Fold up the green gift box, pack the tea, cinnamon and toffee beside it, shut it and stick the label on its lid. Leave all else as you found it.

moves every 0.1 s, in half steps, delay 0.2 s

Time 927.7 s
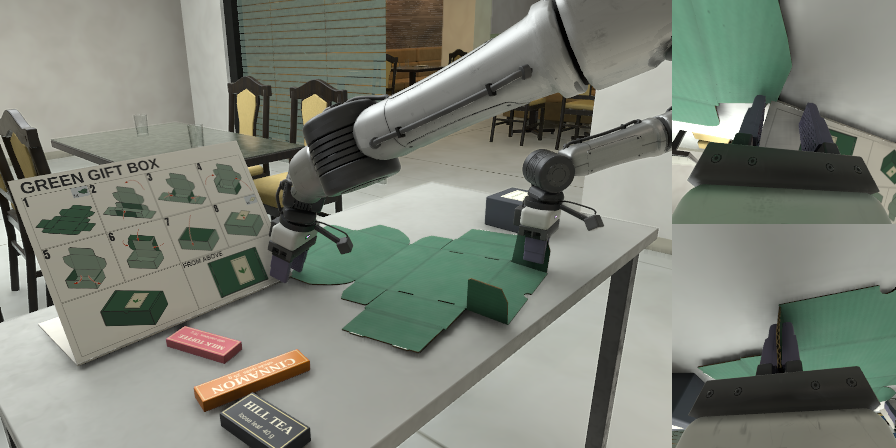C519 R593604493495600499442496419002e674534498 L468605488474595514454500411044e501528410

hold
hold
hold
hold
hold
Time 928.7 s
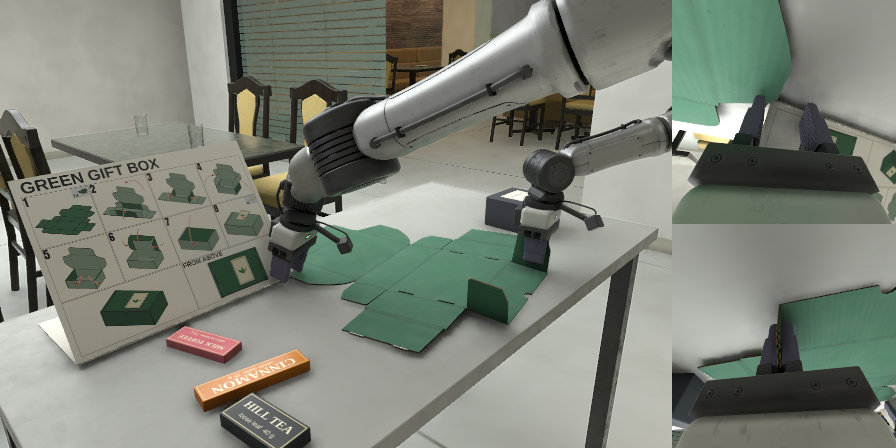C519 R593604493495600499442496419002e674534498 L468605488474596514454500411044e501528409

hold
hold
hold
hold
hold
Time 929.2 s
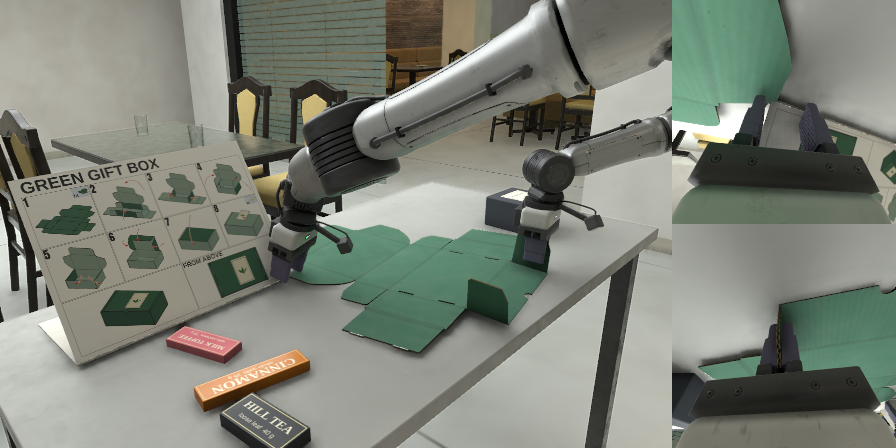C519 R593604493495600499442496419002e674534498 L468605488474596514454500411044e501528409

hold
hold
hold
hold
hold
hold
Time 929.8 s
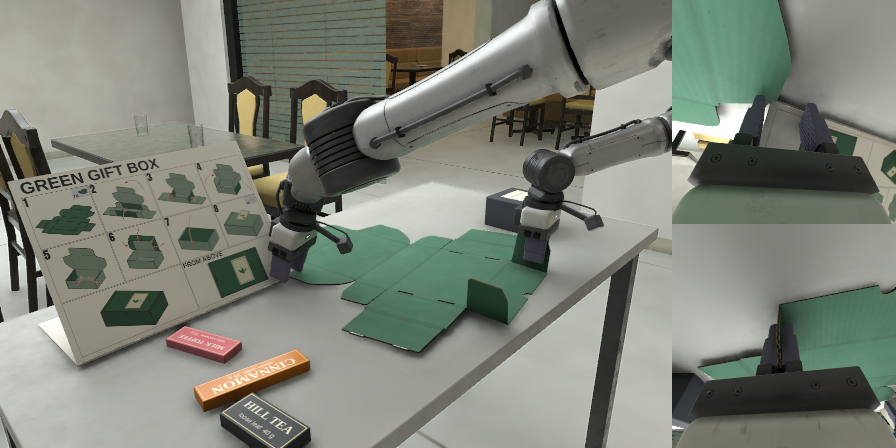C519 R593604493494600499442496419002e674534498 L468605488474596514454500411044e501528409

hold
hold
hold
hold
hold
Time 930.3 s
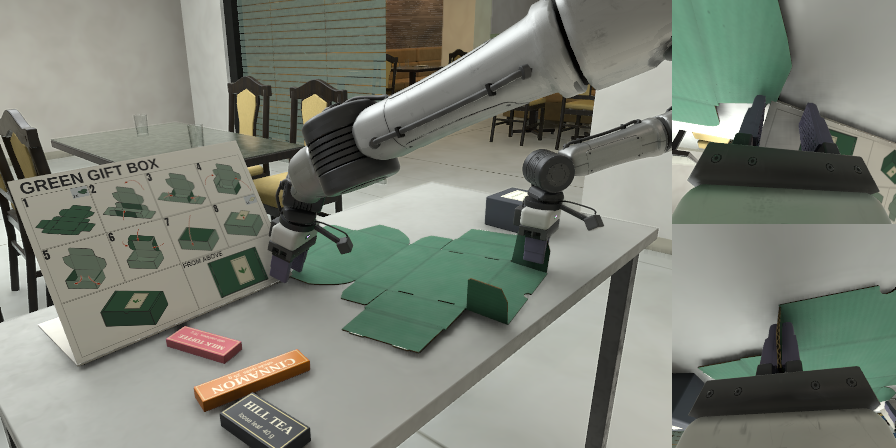C519 R593604493495600499442496419002e674534498 L468605488474596514454500411044e501528409

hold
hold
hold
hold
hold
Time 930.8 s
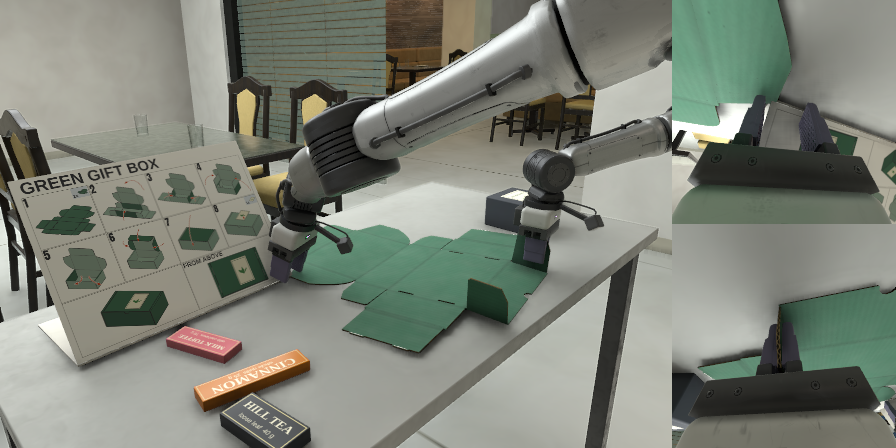C519 R593604493494600499442496419002e674534498 L468605488474596514454500411044e501528409

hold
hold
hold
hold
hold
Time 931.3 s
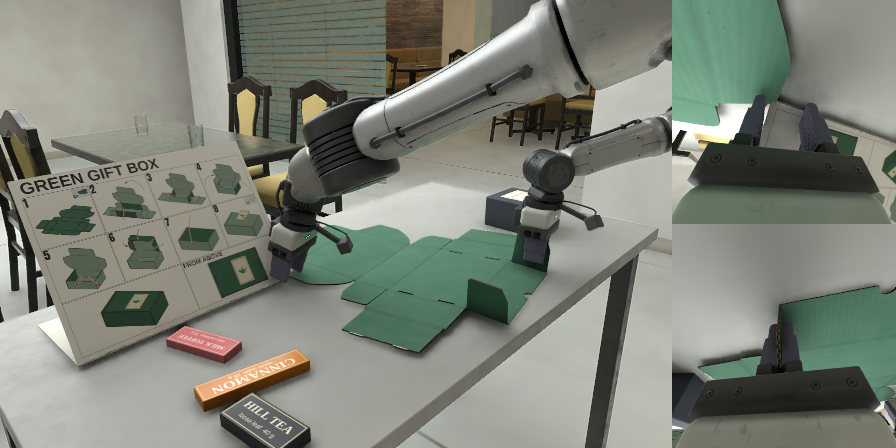C519 R593604493494600499442496419002e674534498 L468605488474596514454501411044e501528409

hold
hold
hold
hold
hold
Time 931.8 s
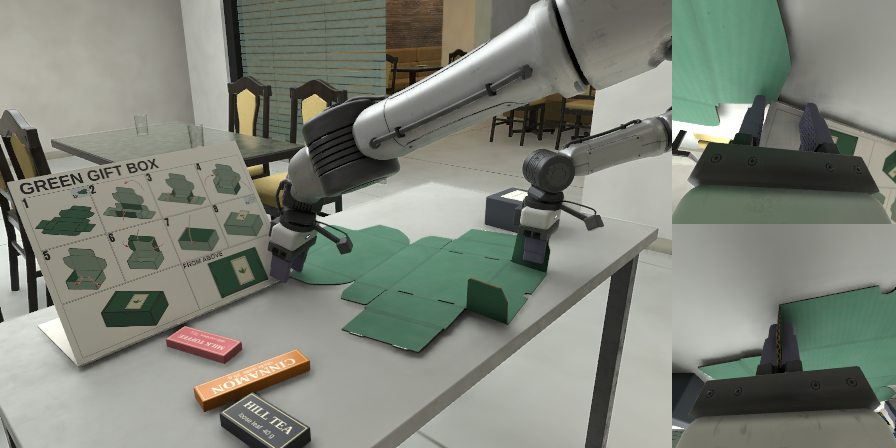C519 R593604493494600499442496419002e674534498 L468605488474596514454501411044e500528409

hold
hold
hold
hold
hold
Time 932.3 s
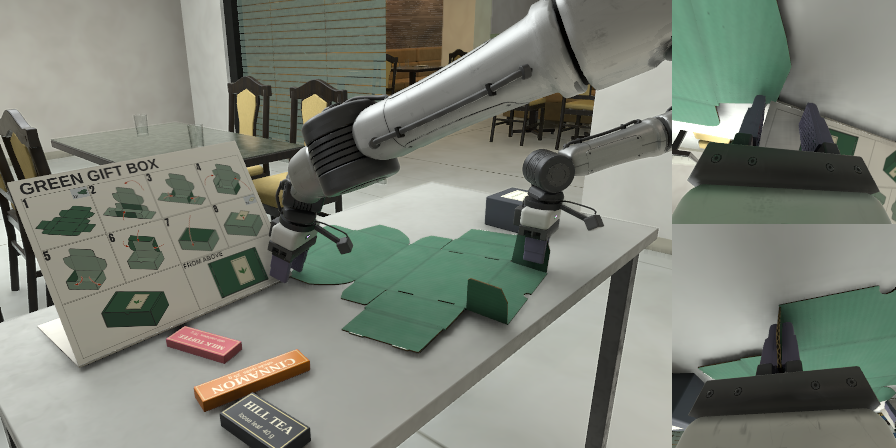C519 R593604493494600499442496419002e674534498 L468605488474595514454501411044e500528409

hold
R534514508
R533514512504504488500
R537514514504504488500
R537514517504504488500
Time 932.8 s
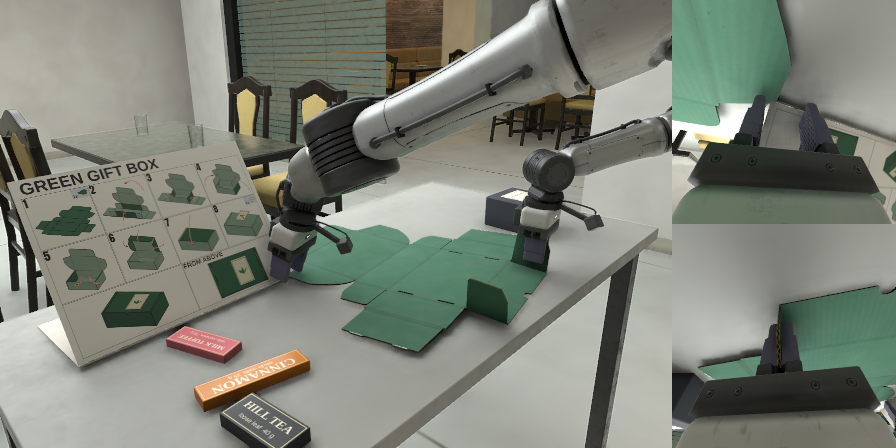C519 R593604493494600499442496418002e674534498 L468605488474596514454501411044e500528409

R538514516504504488500
R537514517505504486500
hold
hold
hold
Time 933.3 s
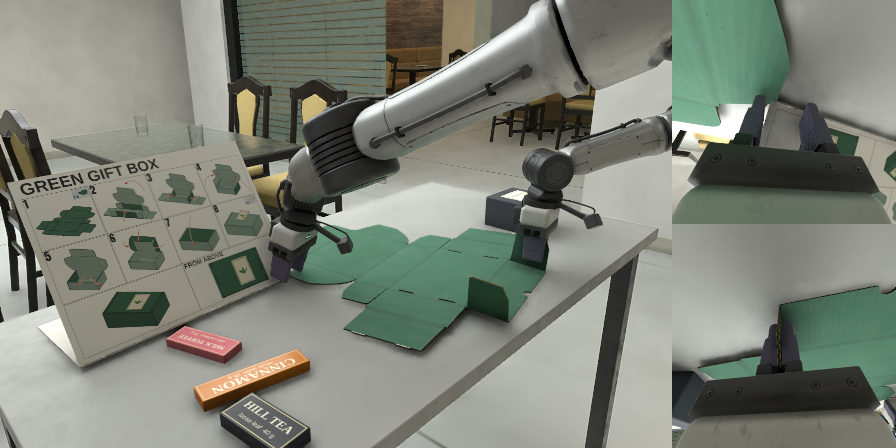C519 R593604495494600498443495418002e674534498 L468605488474596514454500411044e501528409

hold
R537514507
hold
hold
hold
